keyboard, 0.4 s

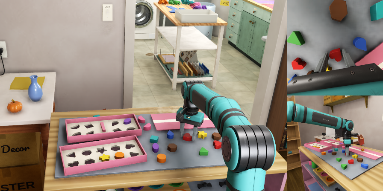R 232 822 1299, 0 100 0, -90 0 43, 45. Base. Camera 852, 2 44 90, 100 -4 0

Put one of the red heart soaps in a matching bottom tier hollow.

> d1 r7 x16
